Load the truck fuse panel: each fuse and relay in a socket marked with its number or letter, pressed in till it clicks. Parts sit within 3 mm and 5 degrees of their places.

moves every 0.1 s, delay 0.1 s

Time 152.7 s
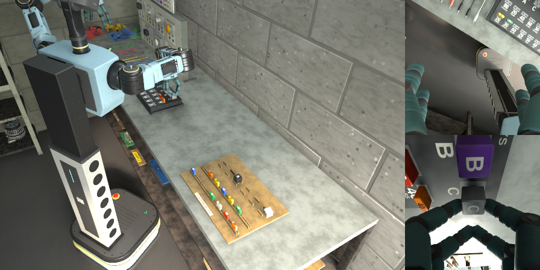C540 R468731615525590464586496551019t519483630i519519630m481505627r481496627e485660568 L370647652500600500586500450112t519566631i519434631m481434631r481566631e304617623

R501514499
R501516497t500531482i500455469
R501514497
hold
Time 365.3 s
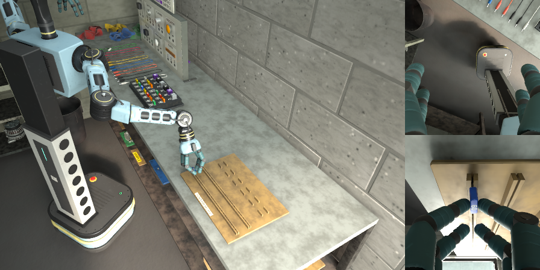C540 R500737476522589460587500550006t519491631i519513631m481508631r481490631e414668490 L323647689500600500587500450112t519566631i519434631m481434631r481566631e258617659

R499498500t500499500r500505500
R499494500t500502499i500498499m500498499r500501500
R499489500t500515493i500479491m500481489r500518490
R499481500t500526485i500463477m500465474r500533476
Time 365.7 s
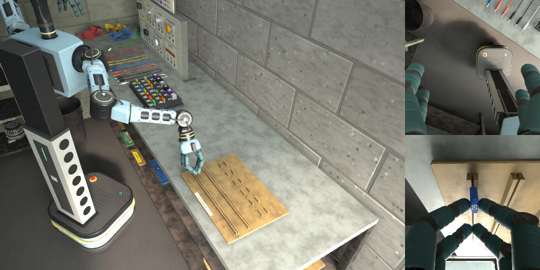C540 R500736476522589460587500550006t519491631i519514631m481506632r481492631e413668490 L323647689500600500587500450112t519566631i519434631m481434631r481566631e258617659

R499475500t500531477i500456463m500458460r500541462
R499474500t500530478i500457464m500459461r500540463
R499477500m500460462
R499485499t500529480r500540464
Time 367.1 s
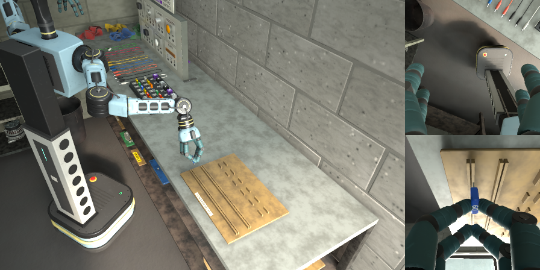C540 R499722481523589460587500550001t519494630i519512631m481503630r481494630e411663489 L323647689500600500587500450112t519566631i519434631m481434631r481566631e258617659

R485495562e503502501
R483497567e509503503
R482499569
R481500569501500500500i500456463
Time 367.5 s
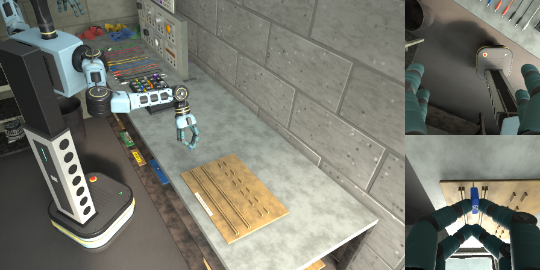C540 R494720502524589460587499550001t519494630i519512631m481503630r481494630e413664489 L323647689500600500587500450112t519566631i519434631m481434631r481566631e258617659

R480500569501500499500
R479500569
R478500569e531504514
R478500568501500500500e535505518
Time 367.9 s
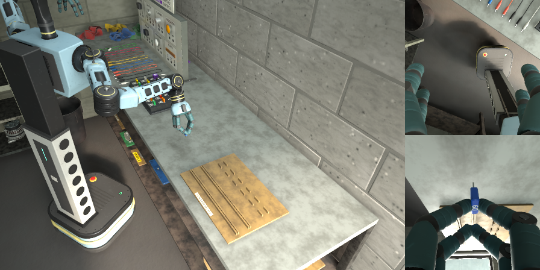C540 R487720525525589461587498550001t519494630i519512631m481503630r481494630e422664493 L323647689500600500587500450112t519566631i519434631m481434631r481566631e258617659

R477499568e539502522
R476499568e542499526
R475500568501500500500e545498533
R474499567
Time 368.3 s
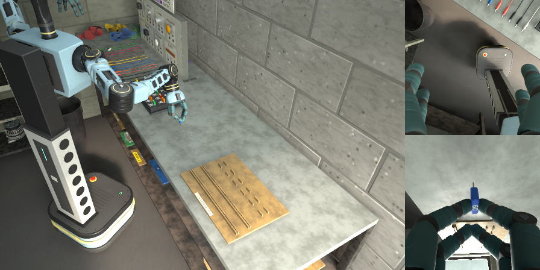C540 R479720548525589461587497550001t519494630i519512631m481503630r481494630e435664501 L323647689500600500587500450112t519566631i519434631m481434631r481566631e258617659

R473499567502500499500
R472499566
R471499566
R470500566
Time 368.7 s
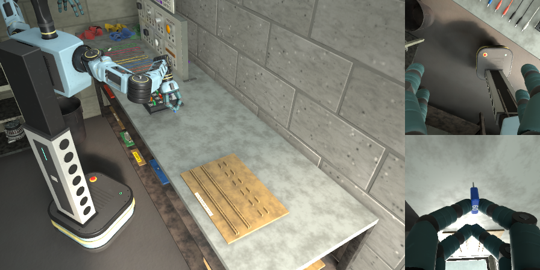C540 R471720570526589462587496550001t519494630i519512631m481503630r481494630e450661518 L323647689500600500587500450112t519566631i519434631m481434631r481566631e258617659

R470500566
R469500566501499500500
R468499565e518483574
R467499564
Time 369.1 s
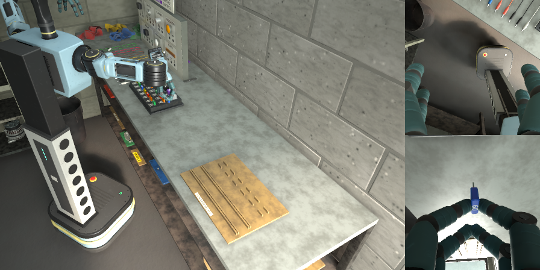C540 R461720592527589462586496550001t519494630i519512631m481503630r481494630e460656542 L323647689500600500587500450112t519566631i519434631m481434631r481566631e258617659

R467499564502500499500
R466500563
R466500562t500528481i500456462
R467501557
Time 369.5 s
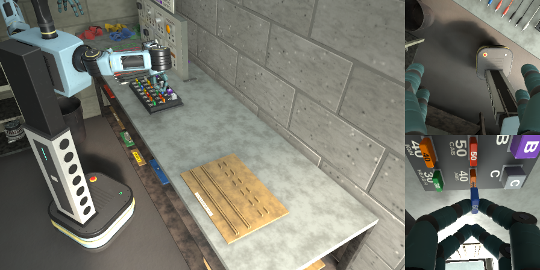C540 R450720613527589463586495550001t519494630i519512631m481503630r481494630e460653566 L323647689500600500587500450112t519566631i519434631m481434631r481566631e257617659

R470502550e484498556
R474504541
R480505533502500500500
R486506523
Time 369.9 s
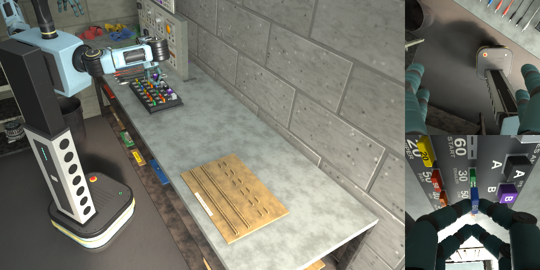C540 R440721629527589463586495550001t519494630i519511631m481503630r481494630e454653583 L323647689500600500587500450112t519566631i519434631m481434631r481566631e257618659

R491506514
R495505507
hold
hold
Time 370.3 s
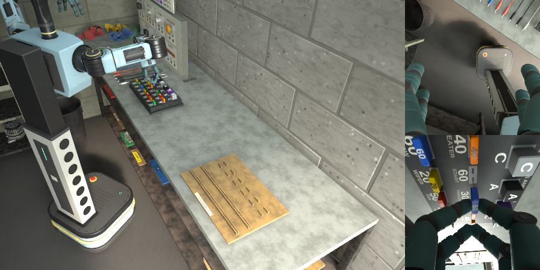C540 R437723634527589464586494550001t519494630i519511631m481503630r481494630e452654587 L323647689500600500587500450112t519566631i519434631m481434631r481566631e257618659

hold
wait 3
R501500498
hold
hold
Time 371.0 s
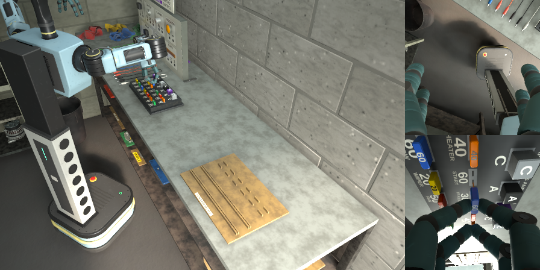C540 R437723635527589464586494550001t519494630i519511631m481503630r481494630e453654587 L323647689500600500587500450112t519566631i519434631m481434631r481566631e257618659

hold
R500499499
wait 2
R500505499
R500511498
R500515498
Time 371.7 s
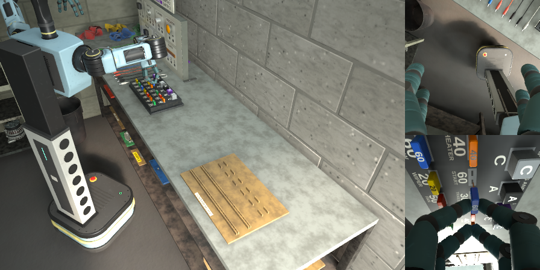C540 R437725634527589464586494550001t519494630i519511631m481503630r481494630e452654587 L323647689500600500587500450112t519566631i519434631m481434631r481566631e257618659

R501515498t500528482i500456461
R500512499
R500509499
R500507499
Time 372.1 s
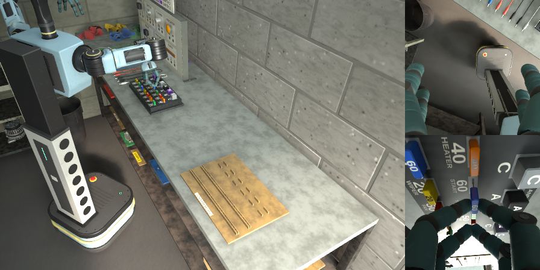C540 R438729634527589464586494550001t519494630i519511630m481503630r481494630e452657587 L323647689500600500587500450112t519566631i519434631m481434631r481566631e257618659

R500507499
R500508499
R500509498
R500508498
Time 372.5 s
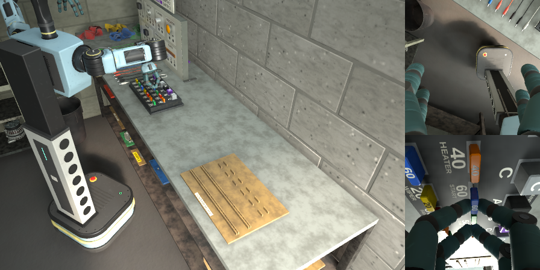C540 R438732634527589464586494550001t519494630i519511630m481503630r481494630e452658588 L323647689500600500587500450112t519566631i519434631m481434631r481566631e257618659

hold
hold
hold
R501507498
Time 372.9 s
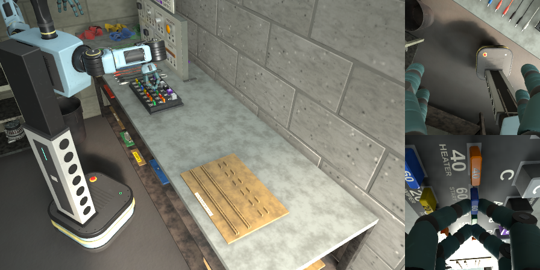C540 R438732634528589465586493550001t518494630i519511630m481503630r481494630e452658588 L323647689500600500587500450112t519566631i519434631m481434631r481566631e258618659

R501510498
R501512498
R501512497
R501512497t500530479i500457465
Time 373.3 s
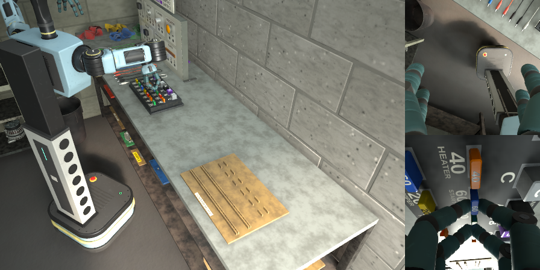C540 R438733634528590465586493550001t518494630i519511630m481503630r481494630e452659588 L322647689500600500587500450112t519566631i519434631m481434631r481566631e258617659

hold
R501508498
R500503498
R500500499
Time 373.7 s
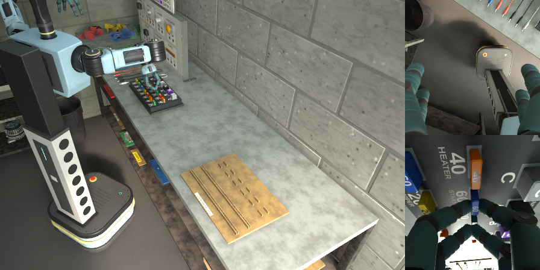C540 R438733634528590465586493550001t518494630i519512630m481503630r481494630e452659588 L322647689500600500587500450112t519566631i519434631m481434631r481566631e258618659

R500497499
hold
hold
hold
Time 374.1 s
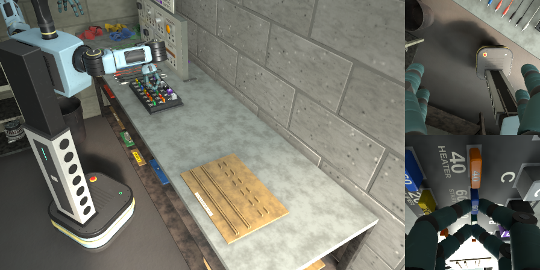C540 R438733634527589464586494550001t518494630i519512630m481503630r481494630e452659588 L323647689500600500587500450112t519566631i519434631m481434631r481566631e258618659

hold
Rt500523485i500464476m500467474r500533475
R499499499t500508496i500486494m500487493r500513494
Rt500499500i500501500m500501500r500499500
R500498499t500497500i500503500m500503500r500497500
R500492499t500496500i500505500m500505500r500495500
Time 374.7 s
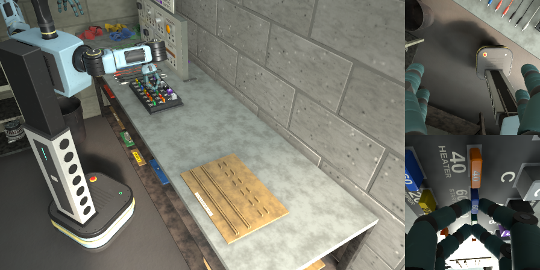C540 R437733634527589464586494550006t518492630i519514631m481506631r481492631e452658588 L323647689500600500587500450112t519566631i519434631m481434631r481566631e257618659

R500485499t500482500i500517499m500519500r500484500
R500474499502500501500t500471500i500528499m500530500r500472500e503486494
R499464499504500503500t500464500i500535500m500538500r500464500e506482487
R498452501508500506500t500463500i500538500m500541500r500460500e507478483
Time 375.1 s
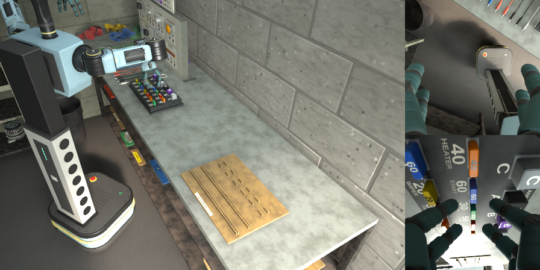C540 R438725635526590466586494550058t518464631i519538631m481532632r481468632e453655586 L323647689500600500587500450112t519566631i519434631m481434631r481566631e257617659

R497443504510500508500t500471501m500534500r500466500
R494438512512500510500t500482500m500522499r500478499
R490440520513500510500
R483453533514499510500
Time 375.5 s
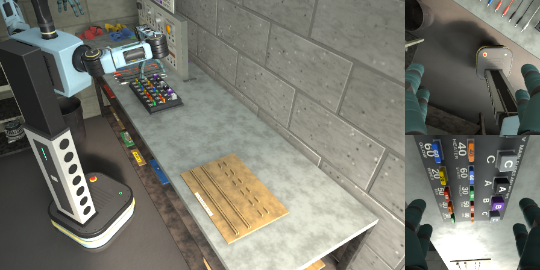C540 R436706638517596478587496550112t518434631i519565631m481565632r481435631e455648580 L323647689500600500587500450112t519566631i519434631m481434631r481566631e257617659

R478468543513499510500
R476483547512500510500e488494524
R477493545511500509500e488499524
R480499539510500507500e489501521
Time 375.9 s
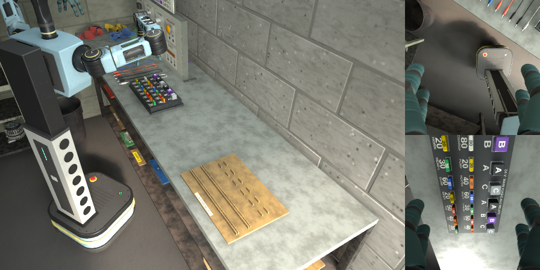C540 R428698653506600492587499550112t518434631i519566631m481566631r481434631e452645586 L323647689500600500587500450112t519566631i519434631m481434631r481566631e258617659

R484501531508500505500
R488501522506500503500
R492501514504500502500
R495501507
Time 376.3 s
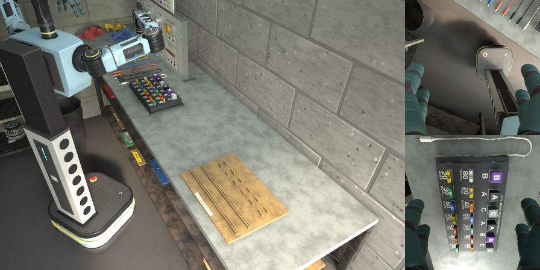C540 R423698663501600499587500550112t518434631i519566631m481566631r481434631e449646591 L323647689500600500587500450112t519566631i519434631m481434631r481566631e257617659

hold
hold
R500500499
hold
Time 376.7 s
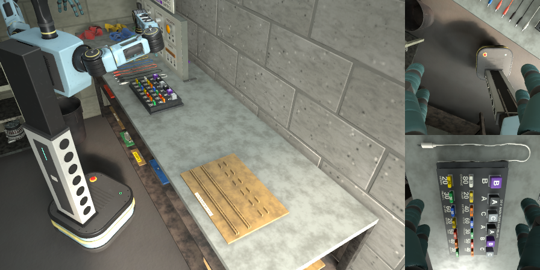C540 R423698664500600500587500550112t518434631i519566631m481566631r481434631e449646592 L323647689500600500587500450112t519566631i519434631m481434631r481566631e257617659

hold
hold
hold
hold
